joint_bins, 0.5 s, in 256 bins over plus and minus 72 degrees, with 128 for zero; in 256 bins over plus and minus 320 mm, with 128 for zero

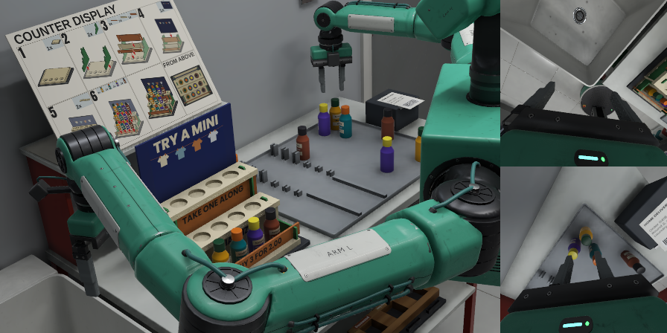R joints 101 82 -101 71 92 -90 55, 502 -740 146, 0 1 -100, -92 -39 0, 42. L joints 98 53 -84 92 -85 103 -140, 617 342 260, 0 0 -100, 0 -100 0, 110. Torso joints 636. Base. Camera 35 1181 939, 32 -83 -46, -94 -32 -8

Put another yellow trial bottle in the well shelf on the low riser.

123 127 127 121 130 134 125 98 128 128 128 128 128 128 128 255 128 128 128 128
